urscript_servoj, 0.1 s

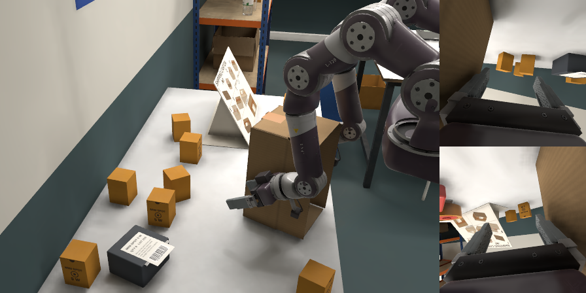R joints -5 67 50 83 3 -77 2, 466 -163 901, 85 3 -53, -2 100 2, 94. L joints -6 63 59 75 4 -74 2, 463 160 899, 84 -2 -54, 2 100 -1, 94. Torso joints 904. Base. Camera 6 1034 1630, 45 -74 -51, -85 -53 3
servoj([-0.0937, 1.1710, 0.8656, 1.4416, 0.0540, -1.3513, 0.0429]) # right
rq_move(0) # right
servoj([-0.1109, 1.0908, 1.0244, 1.3153, 0.0721, -1.2930, 0.0330]) # left
rq_move(0) # left
set_torso([0.904])
set_base([0.000, 0.000, 0.0000])

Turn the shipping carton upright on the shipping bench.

servoj([-0.0928, 1.2815, 0.8949, 1.3260, 0.0499, -1.5463, 0.0378]) # right
servoj([-0.1208, 1.2002, 1.0515, 1.2018, 0.0852, -1.4831, 0.0370]) # left
set_base([0.000, 0.000, -0.0005])
